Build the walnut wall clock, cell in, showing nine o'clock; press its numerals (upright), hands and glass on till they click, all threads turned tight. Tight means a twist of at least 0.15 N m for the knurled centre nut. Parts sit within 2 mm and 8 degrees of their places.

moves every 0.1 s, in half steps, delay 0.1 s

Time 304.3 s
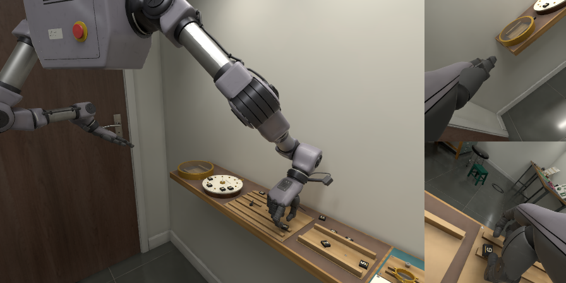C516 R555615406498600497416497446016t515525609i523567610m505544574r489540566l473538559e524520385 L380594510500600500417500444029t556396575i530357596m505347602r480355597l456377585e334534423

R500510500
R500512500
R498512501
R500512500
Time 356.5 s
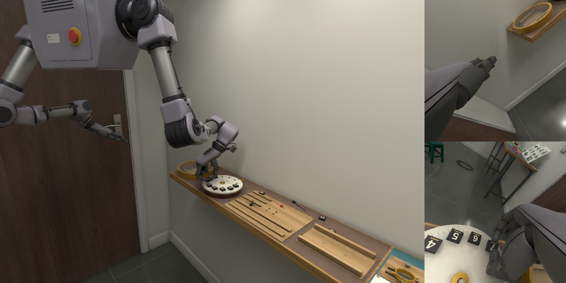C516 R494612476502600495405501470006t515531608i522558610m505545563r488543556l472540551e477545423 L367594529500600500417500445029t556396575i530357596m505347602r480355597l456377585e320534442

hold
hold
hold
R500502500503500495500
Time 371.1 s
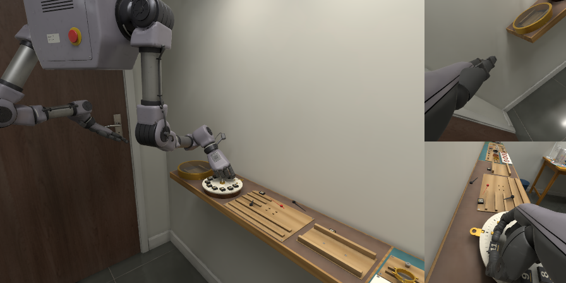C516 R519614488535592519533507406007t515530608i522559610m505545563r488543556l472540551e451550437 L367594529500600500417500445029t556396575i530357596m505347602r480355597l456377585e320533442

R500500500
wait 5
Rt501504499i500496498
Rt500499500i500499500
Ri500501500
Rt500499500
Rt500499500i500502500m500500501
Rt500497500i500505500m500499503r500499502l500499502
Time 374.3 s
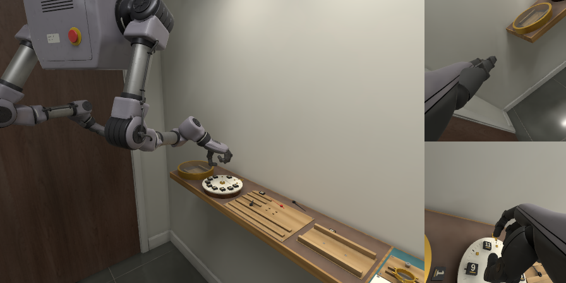C516 R508599489512599501595488530017t515524608i523568609m505544574r489540566l473537560e439543411 L367594529500600500417500445029t556396575i530357596m505347602r480355597l456377585e320534442

R486490502479446501500
R488492502484458501500
R492494501490474501500
R496498501
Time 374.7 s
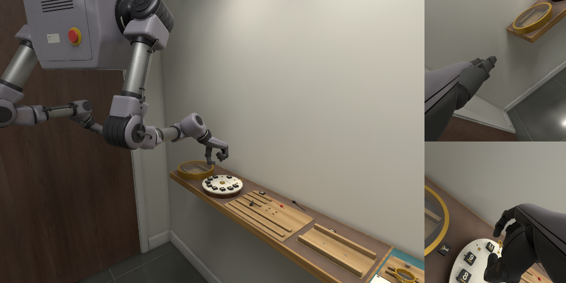C516 R506597489512599493582494557017t515524608i523568609m505544574r489540566l473537560e439542408 L367594529500600500417500445029t556396575i530357596m505347602r480355597l456377585e320534442

R498500501500498500500
hold
hold
B502504500
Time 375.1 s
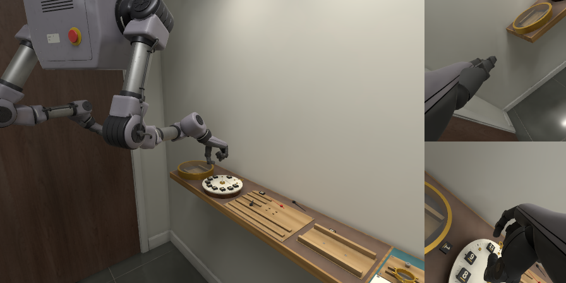C516 R506597489513599493580494559017t515524608i523568609m505544574r489540566l473537560e439542408 L367594529500600500417500445029t556396575i530357596m505347602r480355597l456377585e320534442

B507514500
B513526499
B516532499
B513527499
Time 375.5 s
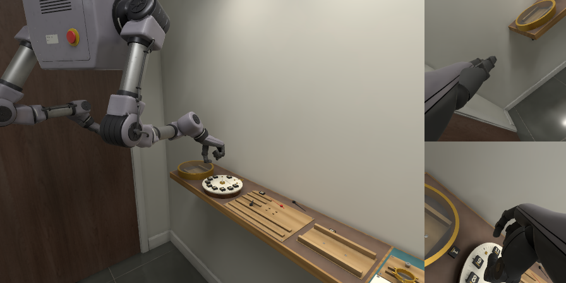C516 R499597496512599493581494559017t515524608i523568609m505544574r489540566l473537560e433542415 L360593537500600500417500445029t556396575i530357596m505347602r480355597l456377585e314534450

hold
hold
hold
hold
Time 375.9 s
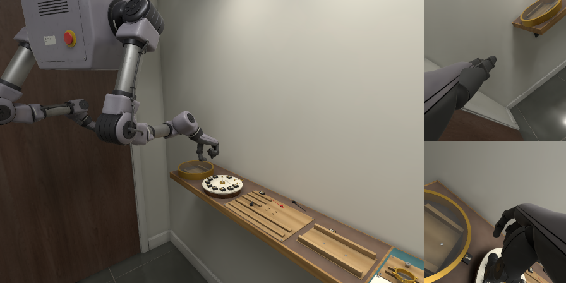C516 R497597498513599493581494559017t515524608i523568609m505544574r489540566l473537560e430542418 L359594539500600500417500445029t556396575i530357596m505347602r480355597l456377585e311534453

hold
hold
R500504500
R500522500
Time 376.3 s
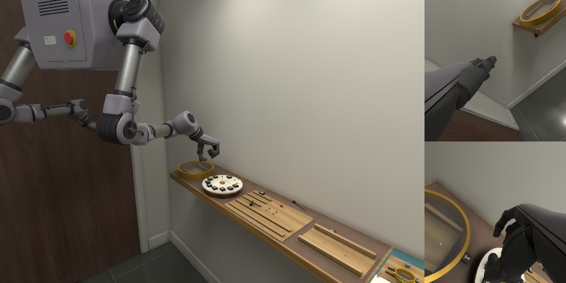C516 R497597498513599493581494559017t515524608i523568609m505544574r489540566l473537560e430542418 L358594539500600500417500445029t556396575i530357596m505347602r480355597l456377585e311534452

R500544500
R501568502
R501578502
R501572502
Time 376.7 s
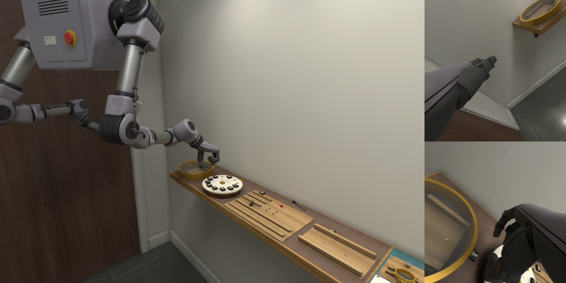C516 R497608499513599493581494559017t515524608i523568609m505544574r489540566l473537560e432542418 L358594539500600500417500445029t556396575i530357596m505347602r480355597l456377585e311534452

R500552500
R500528500500498500500
hold
hold
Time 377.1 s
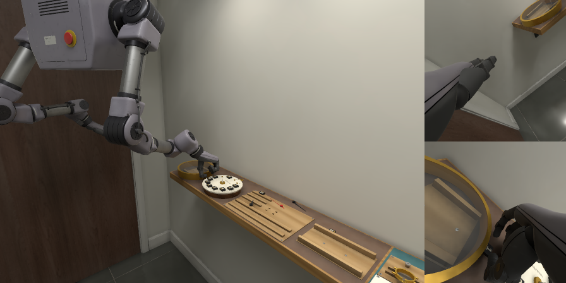C516 R497617499513599493580494559017t515524608i523568609m505544574r489540566l473537560e434544421 L358594539500600500417500445029t556396575i530357596m505347602r480355597l456377585e311534452

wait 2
R500502500500502500500
R502504499
R502508499
R502510499
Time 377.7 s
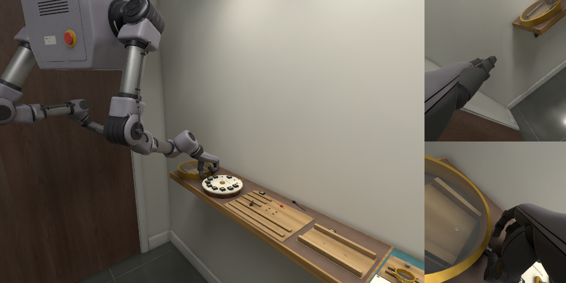C516 R497618499512599493581494559017t515524608i523568609m505544574r489540566l473537560e434544421 L358594539500600500417500445029t556396575i530357596m505347602r480355597l456377585e311534452

R500510500
R499512503
R500512500
R500510500
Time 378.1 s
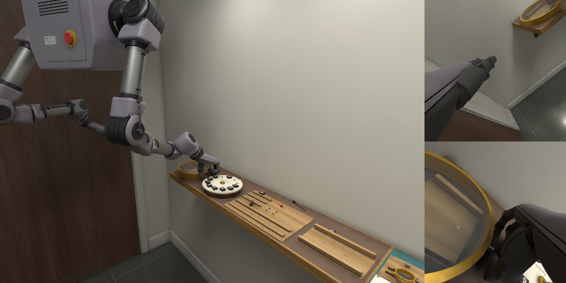C516 R497620499512599493581494559017t515524608i523568609m505544574r489540566l473537560e435544421 L358594539500600500417500445029t556396575i530357596m505347602r480355597l456377585e311534452

R500508500
hold
hold
hold
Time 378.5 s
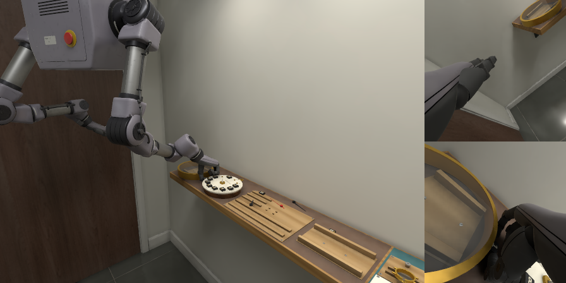C516 R497622499513599493581494559017t515524608i523568609m505544574r489540566l473537560e435544422 L358594539500600500417500445029t556396575i530357596m505347602r480355597l456377585e311534452

Rt500502500i500499500
Rt500505500i499495500
hold
Ri499495500
Rt500502500i499495500
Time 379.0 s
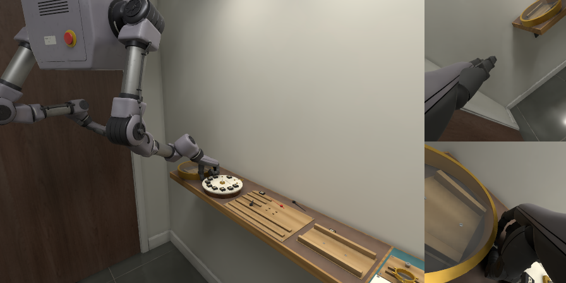C516 R497621499512599493581494559010t515528608i522563609m505544574r489540566l473537560e435544422 L358594539500600500417500445029t556396575i530357596m505347602r480355597l456377585e311534452

hold
Rt500498500i500499500
Rt501501499i500498499m500500499l500500499
Rt501505498i500496498m500500497r500500497l500500498
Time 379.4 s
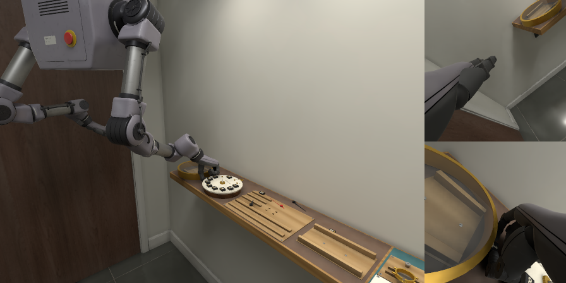C516 R497621499512599493581494559009t515528608i522560609m505544574r489540566l473537559e435544422 L358594539500600500417500445029t556396575i530357596m505347602r480355597l456377585e311534452

Rt501507497i500495497l500500497
Rm500500497r500500497
Rt501508498i499493498m500500497r500500497l500500498
Rm500500497l500500498
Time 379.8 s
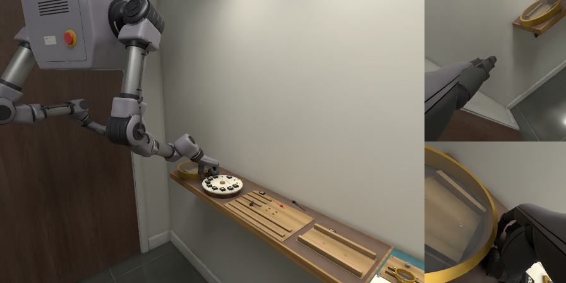C516 R497621499512599493581494559007t515530607i522560609m505544570r489540562l473537557e435544422 L358594539500600500417500445029t556396575i530357596m505347602r480355597l456377585e311534452

Ri499493497m500500497r500500497l500500498
Rm500500497r500501497l500500498
R499502498
R499492498m500500497r500501497l500501498
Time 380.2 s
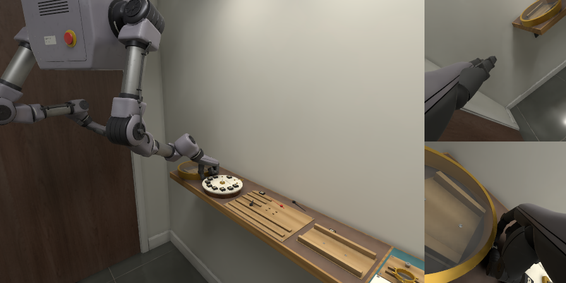C516 R497621499512599493581494559006t515530608i522559609m505544566r488541558l473537554e435544422 L358594539500600500417500445029t556396575i530357596m505347602r480355597l456377585e311534452

R499480498
R503464497499494498500
R508452493500486500500t502507497m500501498r500501499l500501499
R517456486500464500500
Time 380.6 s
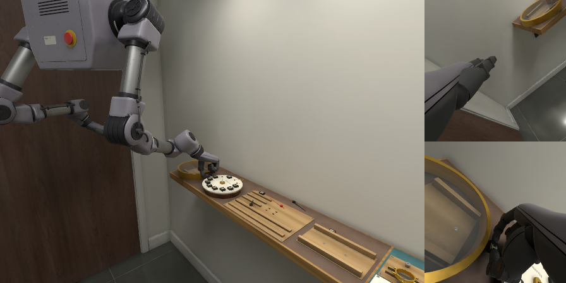C516 R498616498513599493579494561006t515530609i522559609m505544564r488542556l473538552e434544420 L358594539500600500417500445029t556396575i530357596m505347602r480355597l456377585e311534452

R523470482500440500500
R527480479500426500500r500501500l500501499
R527486479500424500500
R525490479500422500500
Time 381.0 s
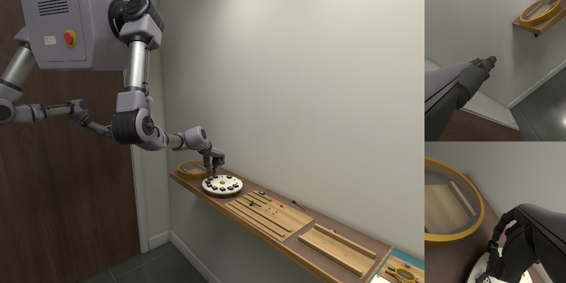C516 R502610495515599499547494588007t515530609i522559609m505545563r488543556l472540551e446539408 L358594539500600500417500445029t556396575i530357596m505347602r480355597l456377585e311533452

R524494477501422502500
R528496476501422502500
R532498475500426500500
R545498464500438500500
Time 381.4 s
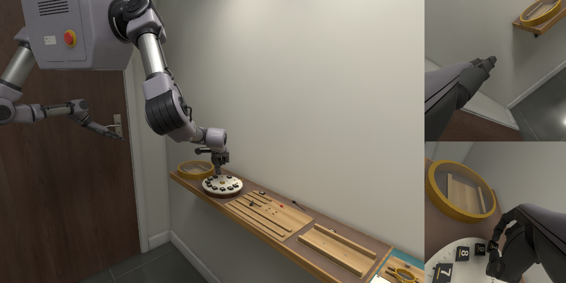C516 R507609491513599507493494600007t515530609i522559609m505545563r488543556l472540551e471528398 L358594539500600500417500445029t556396575i530357596m505347602r480355597l456377585e311533452

R562500450499454503500
R572502443499476503500
R570506445
R553512457
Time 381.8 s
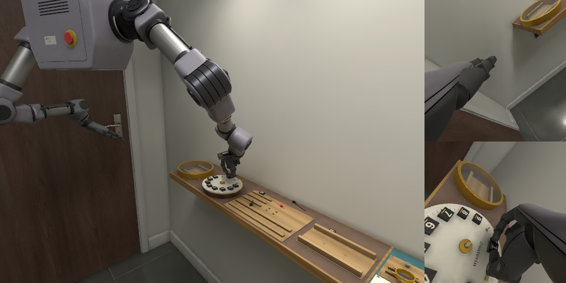C516 R520609481511599510466494594007t515530608i522559609m505545563r488543556l472540551e497511398 L359594539500600500417500445029t556396575i530357596m505347602r480355597l456377585e311533452

R536516474
R517512488
R503506495500500500500
R499502498
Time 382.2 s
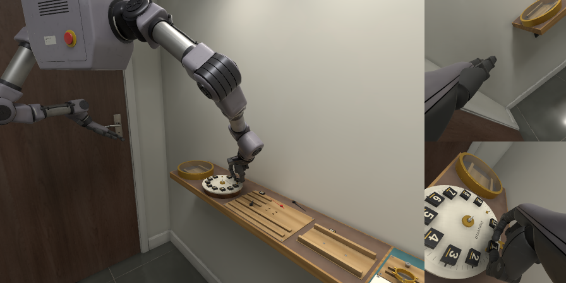C516 R527611476510599510466494594007t515530608i522559609m505545563r488543556l472540551e503506401 L358594539500600500417500445029t556396575i530357596m505347602r480355597l456377585e311534452

hold
hold
R500502500496500501500
R498502501492502502500
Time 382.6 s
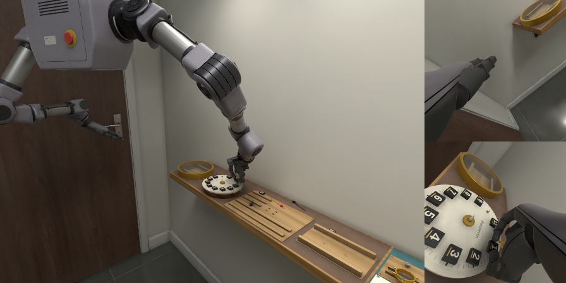C516 R527611476510599510466494594007t515530608i522559609m505545563r488543556l472540551e503506400 L358594539500600500417500445029t556396575i530357596m505347602r480355597l456377585e311534452

R498502501491502505500
R498504501489502506500
R500506500
R499506498
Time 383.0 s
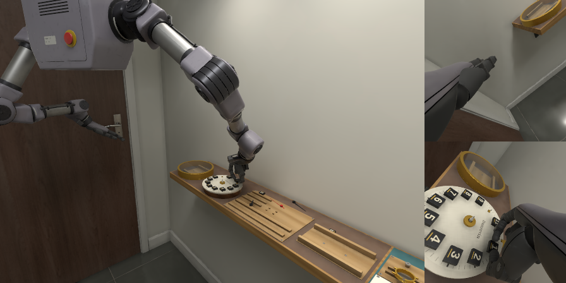C516 R526612476507600503468499595007t515530608i522559609m505545563r488543556l472540551e502509401 L358594539500600500417500445029t556396575i530357596m505347602r480355597l456377585e311534452

R499506498
R500506500
R501508502
R500508500
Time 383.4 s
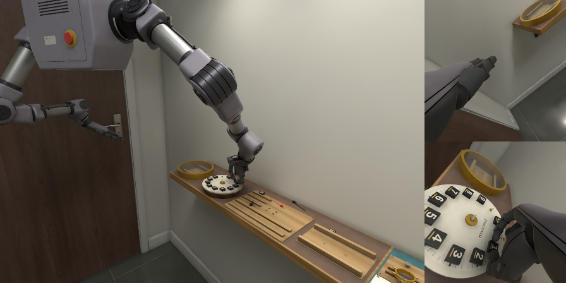C516 R526614476507600503468500595007t515530608i522559609m505545563r488543556l472540551e501511402 L358594539500600500417500445029t556396575i530357596m505347602r480355597l456377585e311534452

hold
R500500500
hold
hold
hold
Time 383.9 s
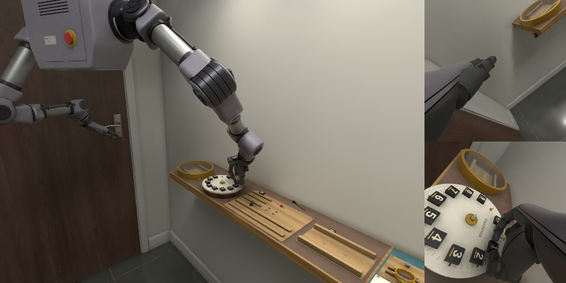C516 R526613476507600503468500595007t515530608i522559609m505545563r488543556l472540551e501511402 L358594539500600500417500445029t556396575i530357596m505347602r480355597l456377585e311534452

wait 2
Rt501504499i500497499
Rt500499500i500499500
Ri500501500
hold
Rt500498500i500502500
Ri500502500
Rt500495500i500507500m500499504r500498503l500499503
Ri501507500m500498507r500499505l501498505
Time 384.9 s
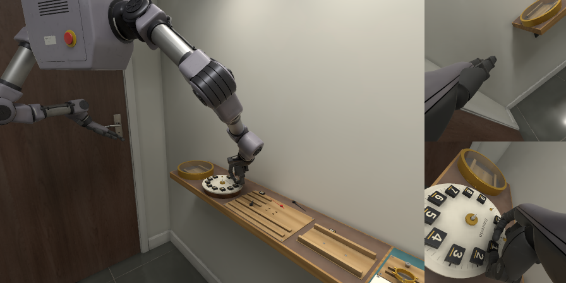C516 R526614476507600503468500595012t515527608i522562609m505544563r488543556l472540552e501511402 L358594539500600500417500445029t556396575i530357596m505347602r480355597l456377585e311534452

Rt501498500m500499509r500499505l501498505
Rr500499506l500499505
R500494500m500501504
R500484500m500500502r500499504
